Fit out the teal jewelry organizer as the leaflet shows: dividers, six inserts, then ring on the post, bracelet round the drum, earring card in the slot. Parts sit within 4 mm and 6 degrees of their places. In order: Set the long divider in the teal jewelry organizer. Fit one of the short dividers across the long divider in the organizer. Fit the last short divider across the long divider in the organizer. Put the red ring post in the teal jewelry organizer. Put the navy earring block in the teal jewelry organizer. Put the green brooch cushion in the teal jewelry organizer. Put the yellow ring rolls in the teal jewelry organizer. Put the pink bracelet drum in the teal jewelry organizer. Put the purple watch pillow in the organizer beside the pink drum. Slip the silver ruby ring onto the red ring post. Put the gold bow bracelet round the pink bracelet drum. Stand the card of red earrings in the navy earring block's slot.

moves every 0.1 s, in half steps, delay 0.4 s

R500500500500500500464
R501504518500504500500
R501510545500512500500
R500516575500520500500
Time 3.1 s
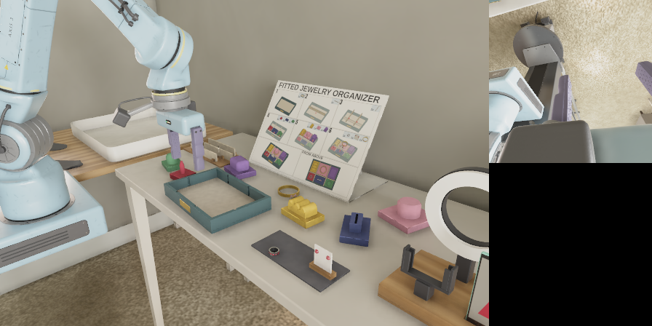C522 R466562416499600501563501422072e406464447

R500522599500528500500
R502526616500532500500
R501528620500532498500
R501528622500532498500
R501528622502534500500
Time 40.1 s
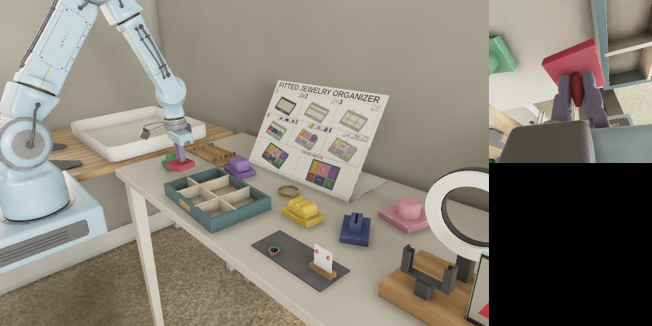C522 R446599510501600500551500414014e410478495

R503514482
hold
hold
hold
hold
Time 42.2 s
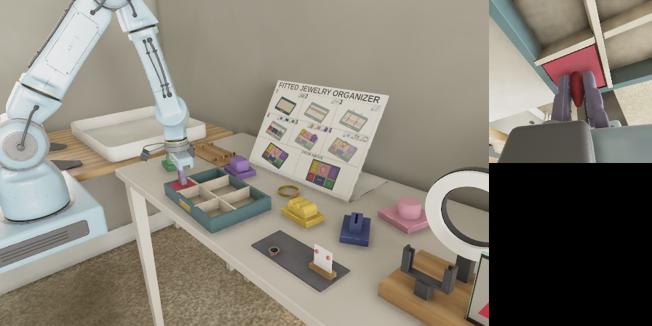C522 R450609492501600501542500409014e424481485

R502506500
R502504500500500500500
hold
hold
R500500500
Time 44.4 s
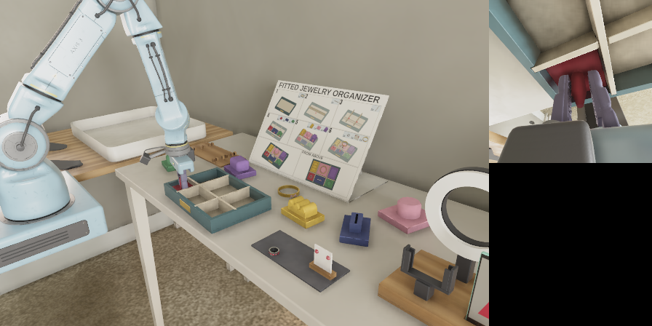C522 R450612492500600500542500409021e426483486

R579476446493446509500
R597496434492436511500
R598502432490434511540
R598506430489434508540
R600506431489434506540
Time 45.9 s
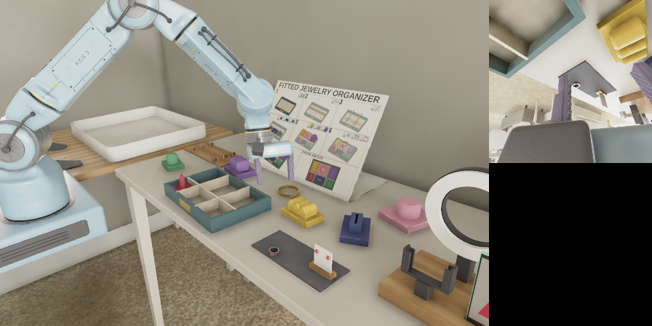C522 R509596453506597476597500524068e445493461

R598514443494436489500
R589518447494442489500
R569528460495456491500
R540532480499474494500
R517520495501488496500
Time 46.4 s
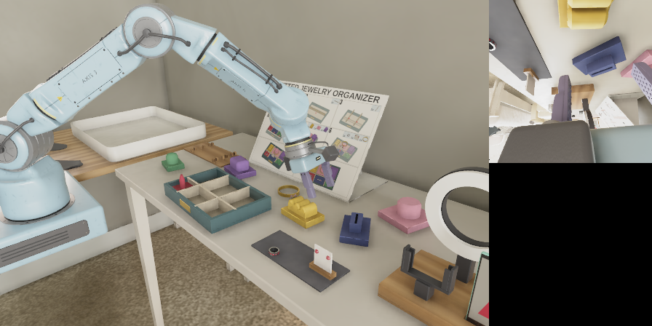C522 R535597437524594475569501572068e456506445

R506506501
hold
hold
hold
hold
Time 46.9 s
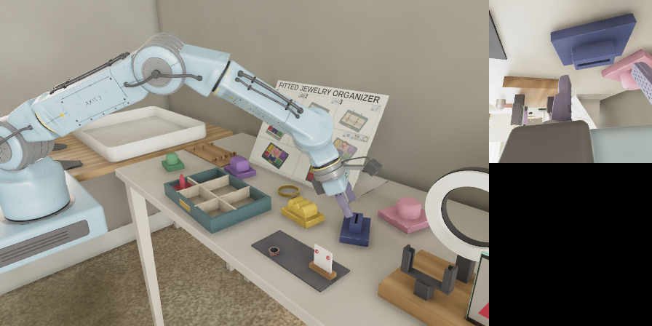C522 R553604427539591485535501594068e461519433

R504516499
R509530497
R511536498
R512528498
R512524498
R510520500
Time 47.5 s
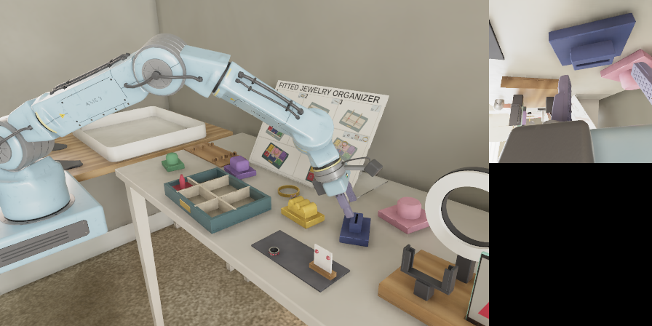C522 R554605427540591485535500594068e462520433

R504512501
hold
R500500500
R500500500500500500460
R500500500500500500460
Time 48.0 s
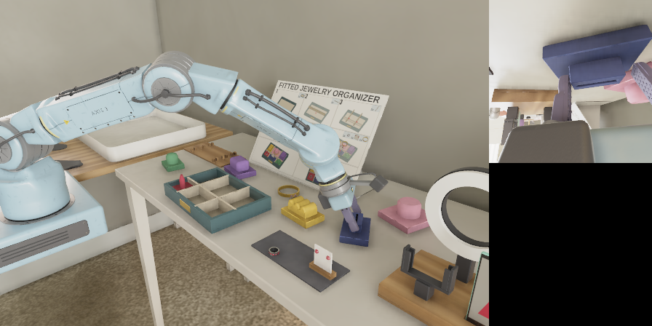C522 R557613426539591485535500594068e465528433

R500500500500500500460
R500500500500500500460
R500500500500500500490
R500500500500500500490
R500500500500500500490
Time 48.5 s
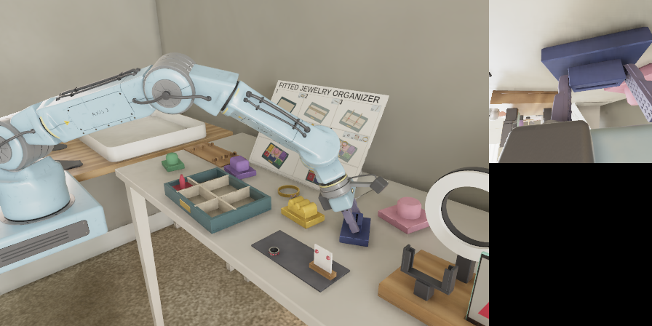C522 R557613426540591485535500594054e465529433

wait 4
R500472500
R498442502500502500500
R487422508500510500500
R471426516500520500500
R442452531500536500500
R418478542500552500500
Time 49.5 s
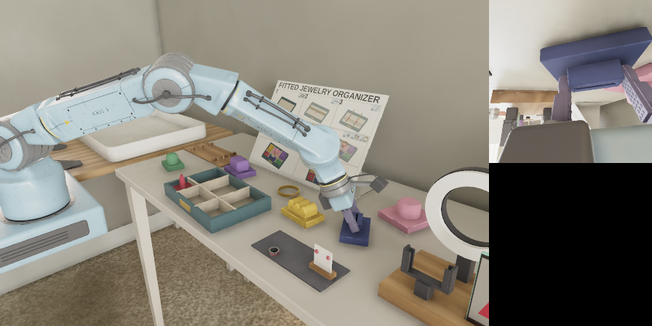C522 R557611426539591485535500594053e464528433

R405492550500562500500e468434600
R398496553500568500500
R392498556500570500500
R390500555500570502500
R392502554500568502500
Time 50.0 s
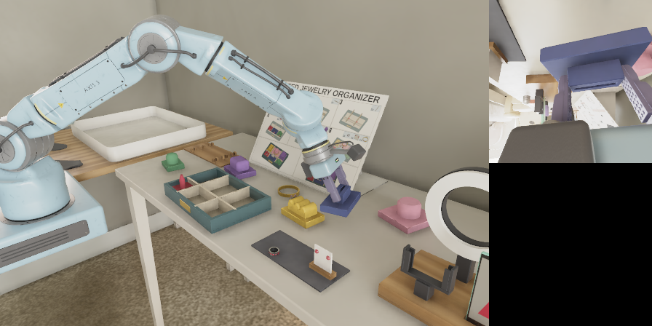C522 R548597431536591477554500584053e457508444

R392502558498568502500
R391502560498570502500
R391502560500570502500
R391502560500570502500
R391500560500568502500
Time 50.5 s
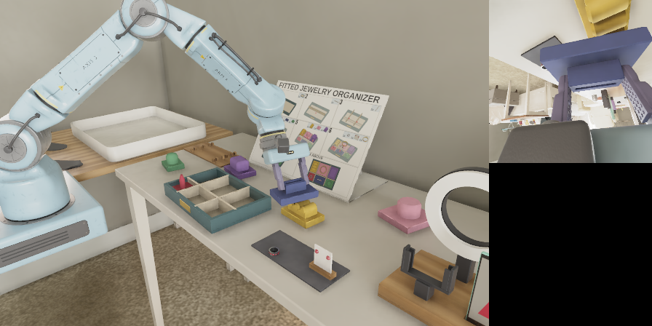C522 R519596445516591460593500536053e447497468

R393502562500568502500
R393504562502568502500
R402510557502564502500
R411516553500558502500
R433526542500544502500
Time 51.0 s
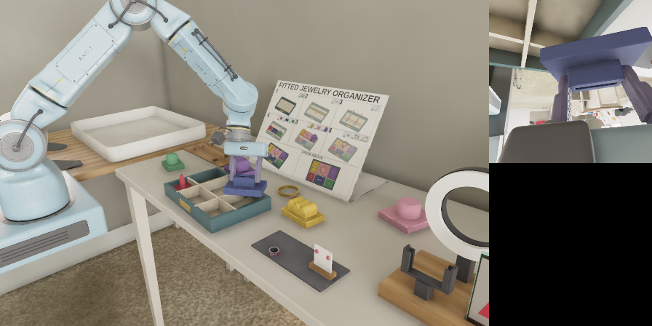C522 R486596462485590459594500466053e437491481

R459532526500526502500e501510520
R480524513502514500500
hold
R500500500500500500500
hold
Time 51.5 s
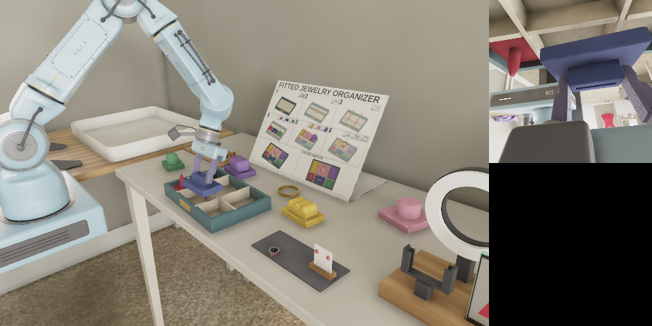C522 R462598475466590472565500424053e431487487

hold
R500502500
R500506500500500502500
R500508500
R502510500500500502500
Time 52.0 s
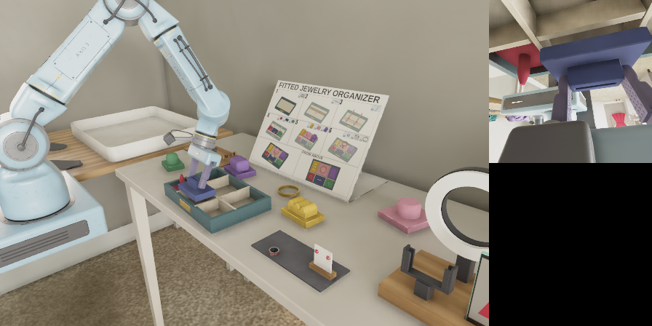C522 R459602478463590475558501418053e431489489

R500510500
R500512500
R500512500
R500510500
R500510500
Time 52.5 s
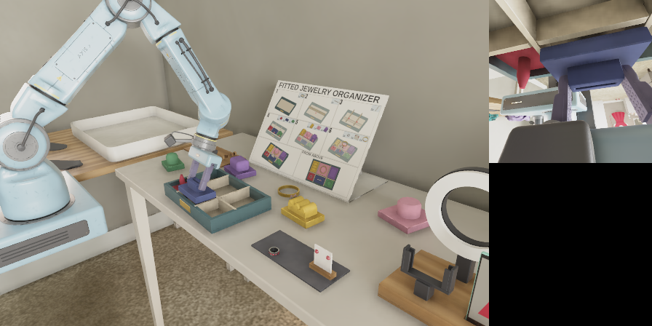C522 R459604478462589475558502418053e433490489

R500512500
R500512500
R500510500
R500510500
R500512502
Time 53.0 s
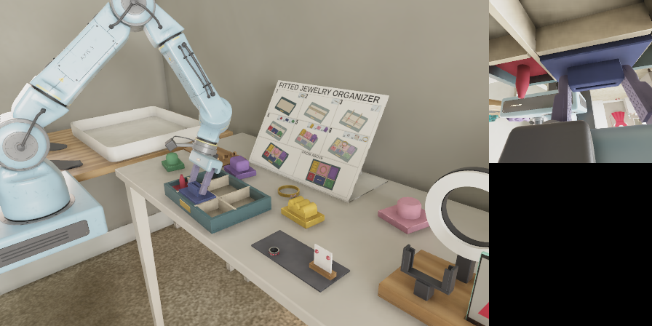C522 R459607477462589475558502418053e434492490

R500512500
R500510500
hold
hold
R500500500500500500500
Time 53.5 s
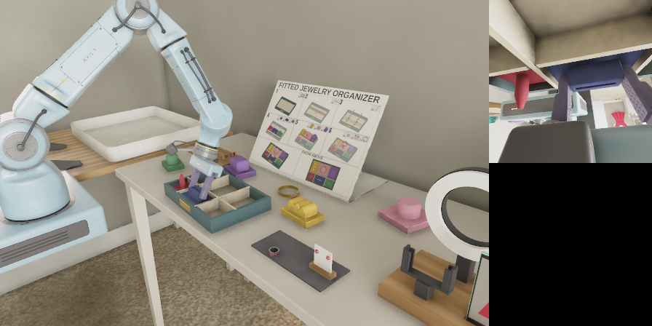C522 R459610478462589475558502418053e436494491

hold
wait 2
R500500500500500500510
R500500500500500500506
hold
hold
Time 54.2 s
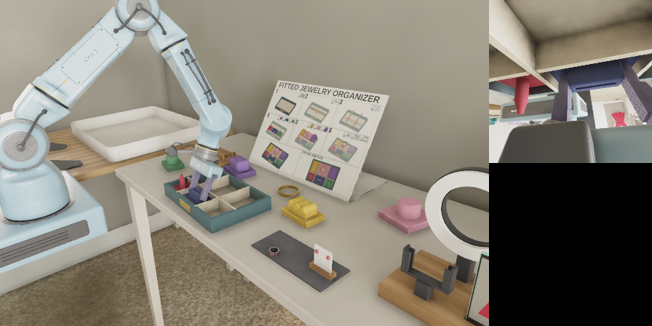C522 R459611478463589475558501418053e436495491

hold
hold
R498502502
hold
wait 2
R500470502
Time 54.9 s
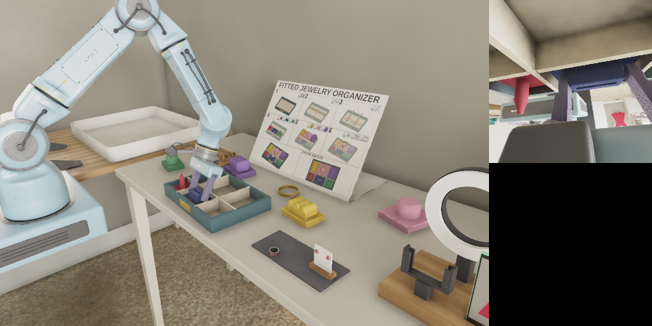C522 R459611478463589475558501418059e436495491

R499442506
R487436528503502496500
R475446557507504493500
R462468585508506487500
R455486606511506483495
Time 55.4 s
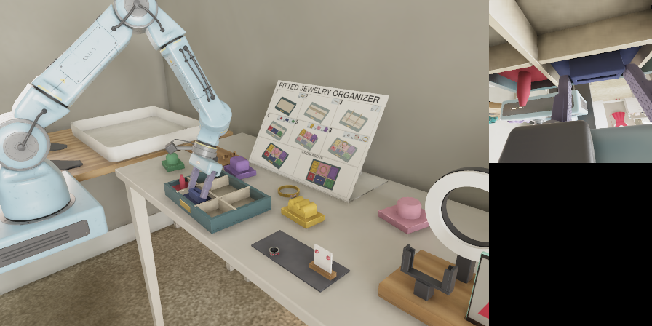C522 R458607478463589475558501418059e435493491

R451498618511506481500
R449500617511508481500
R448500621511508481500
R449502619511508481500
R449502617511508481500
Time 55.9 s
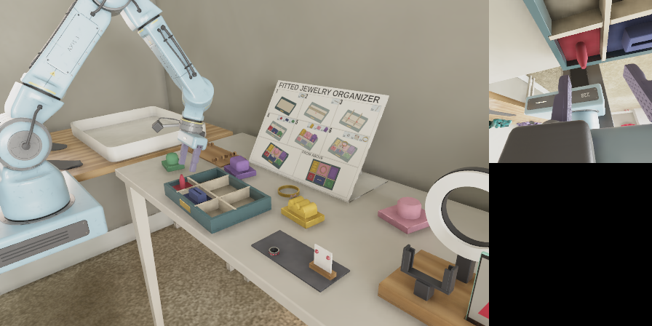C522 R449597499472594483554501416056e420482493

R449502615511508481500
R452508610511508481500
R458516601509508483500
R469528570506506489500
R483532542505502493500
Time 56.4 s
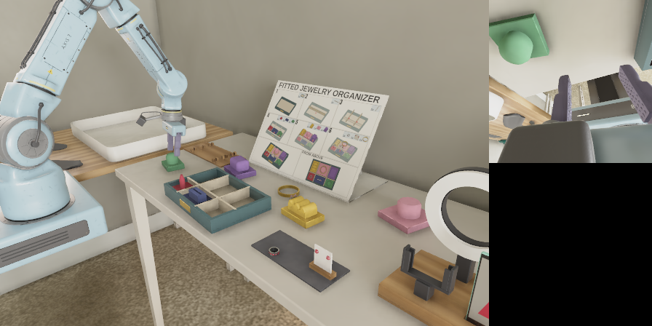C522 R435597531488599494548500412054e405480504

R493522517503500496500
hold
hold
hold
R517510505
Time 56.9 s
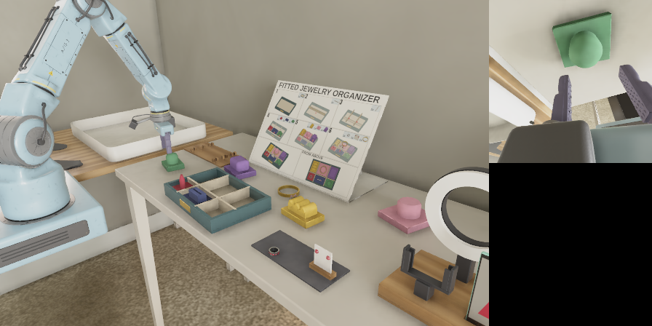C522 R426603551500600500544500410054e393485516

R529520507
R523530506
R508532501e509522520
R502530498e505520517
R501528496e510516512
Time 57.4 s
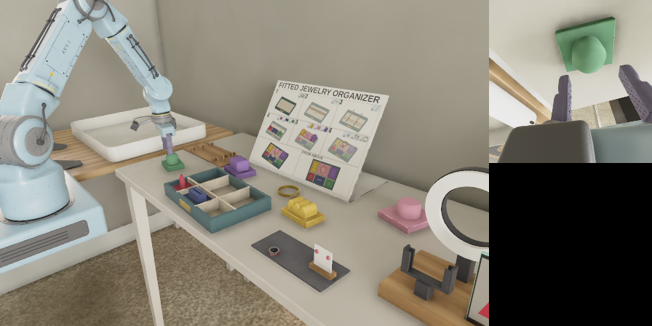C522 R428605551500600500544500410054e394487517

R501516496
hold
hold
R500500500500500500460
R500500500500500500460
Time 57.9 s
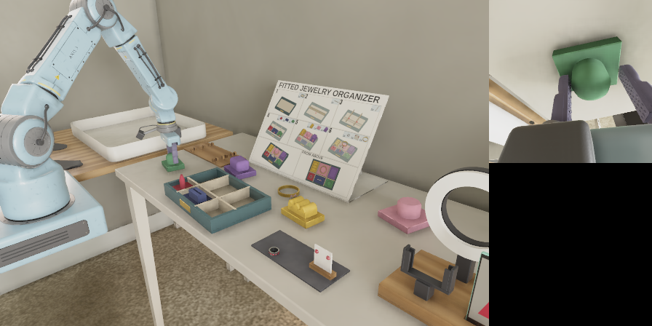C522 R430613551500600500544500410054e398493521

R500500500500500500460
R500500500500500500460
R500500500500500500490
R500500500500500500490
R500500500500500500490
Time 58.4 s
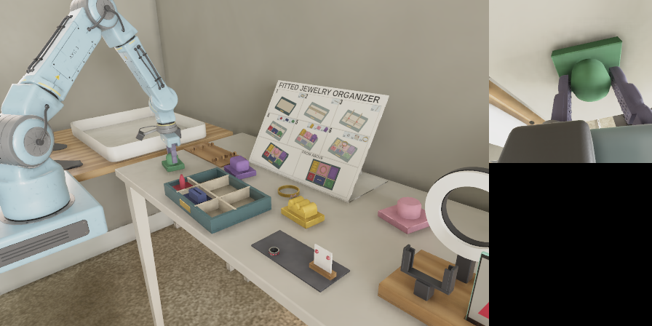C522 R430613551500600500544500410041e399493521

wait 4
R500472500
R500444498
R503422492
R509418481
R524436449500498500500
R537464417500496500500
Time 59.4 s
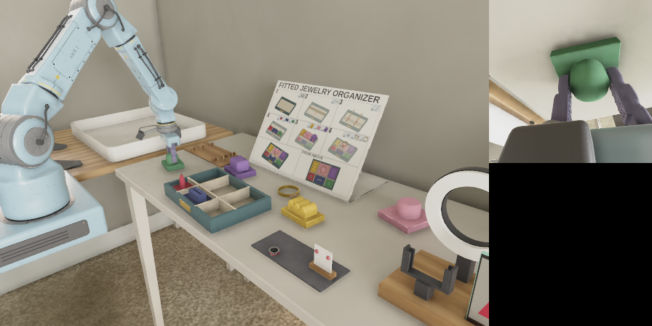C522 R430611551500600500544500410040e398492521

R549482396500494500500
R549492392500494500500
R550498390498496500500
R550500388498496500500
R550500388500494500500
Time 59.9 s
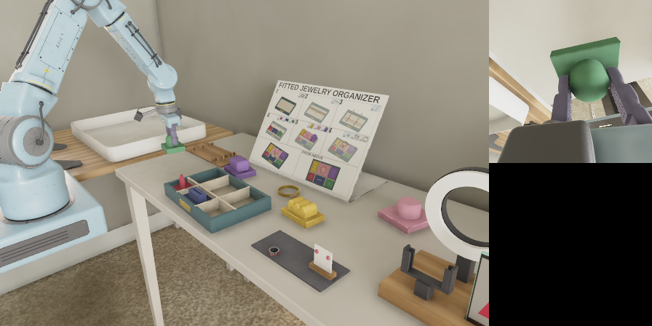C522 R435594540500600501545500411040e396479507

R550500388500494500500
R550500386498494500500
R550500388498496500500
R550500390500496500500
R550500388500494500500
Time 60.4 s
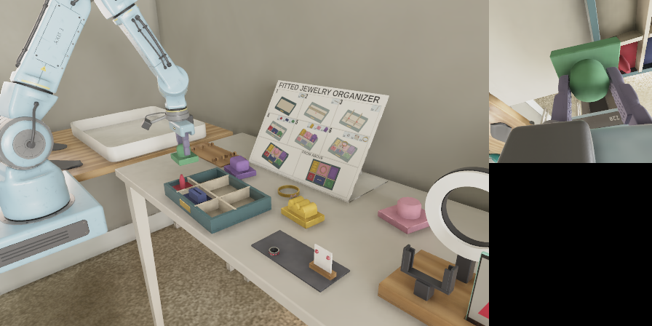C522 R448593514500600501549501413040e408474491

R547504394
R544510402498496500500
R538518415500496500500e538518462
R532528428500496500500e540524466
R522538453
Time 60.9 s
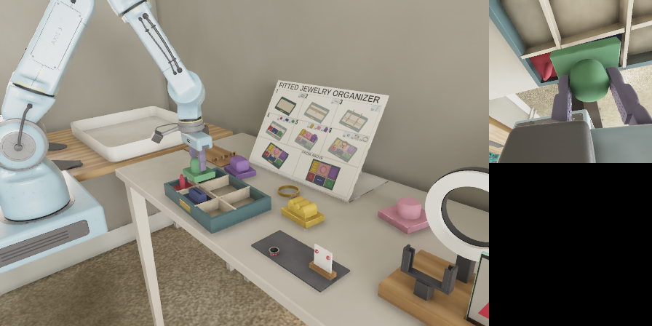C522 R464593480499600501554501416040e419474474

R512540476
R503524492
hold
R500500500
R500500500
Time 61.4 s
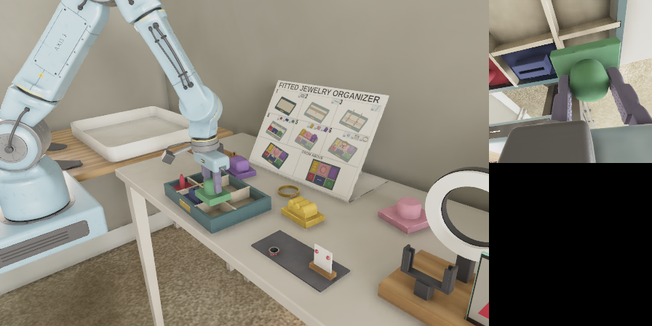C522 R473599459499600501557501418040e430479463

hold
R500502500
R500506502
R500510502
R500512500
R500512500
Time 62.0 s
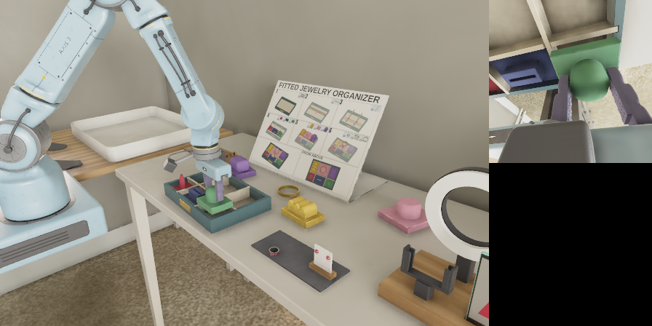C522 R474602458499600501557501418040e433481462

R500510500
R500510500500500498500
R500510500
R498512500
R500512500
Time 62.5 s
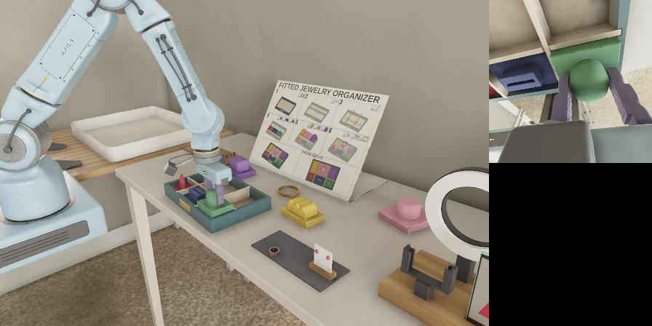C522 R474605458499600501557501418040e435483462

R500510500
R500510500
R500512500
R500512500
R500510500
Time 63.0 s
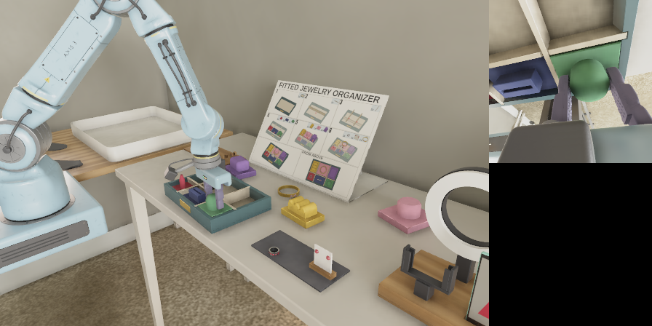C522 R474608458500600501557501418040e437484461

R500508500
hold
R500504500
R500504500500500500500
hold
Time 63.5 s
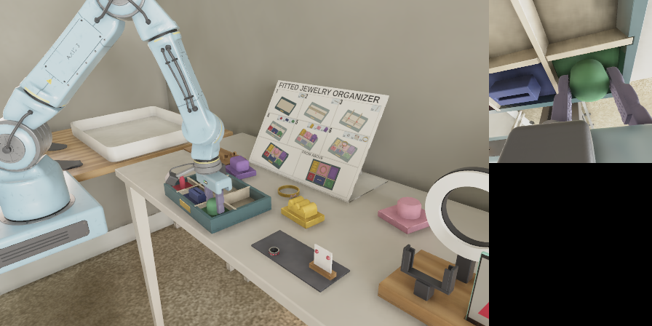C522 R474611458500600501557501418040e439486461

R500500500
hold
hold
hold
R500500500500500500510
R500500500500500500505
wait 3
R500502502
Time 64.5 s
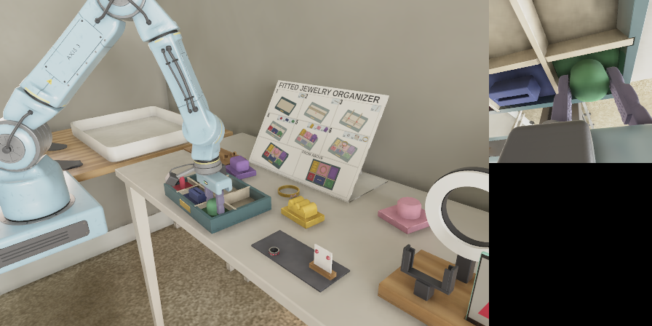C522 R474611458500600501557501418040e439486461

hold
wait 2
R498474500
R504450501
R532446501
R565458498
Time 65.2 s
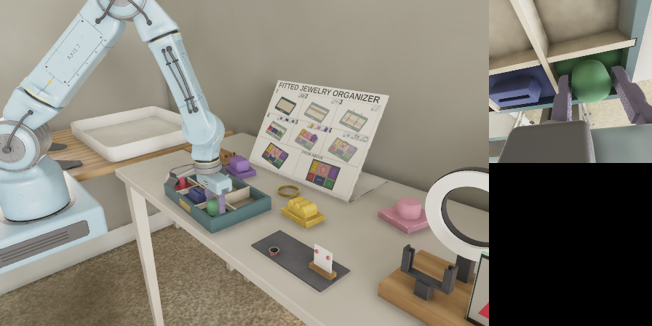C522 R474612458500600501557501418045e439486461

R591474498
R606488498
R614498498
R614500498498500500526
R608504497
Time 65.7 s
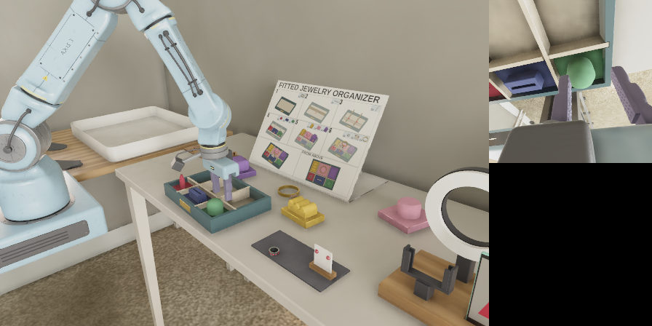C522 R481601458500600501557501418045e435483462

R602508498
R575514498
R549516500
R522510501
R506504501
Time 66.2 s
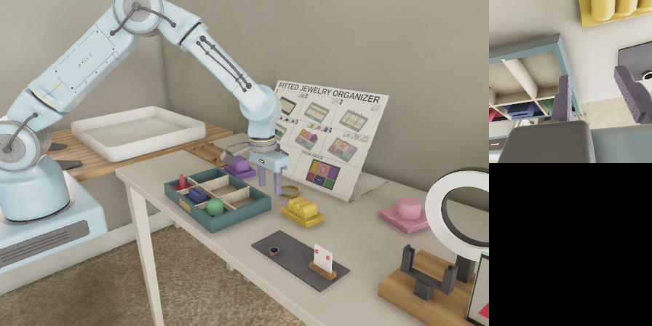C522 R511600458500600500557500418054e448497463

hold
R500502500500502500500
R500500500
hold
R502502500
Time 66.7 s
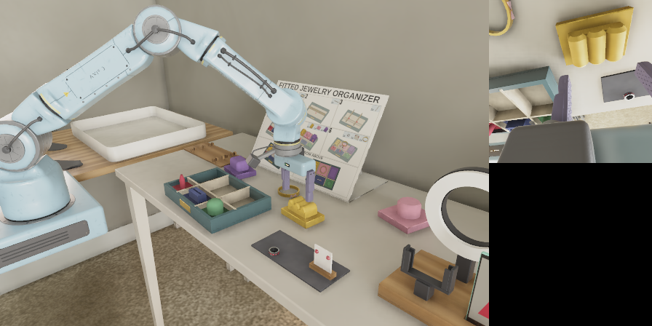C522 R522602458500600500557500418071e455506462

R511512506
R520522511500502500500
R520528511
R513530506
R508528503
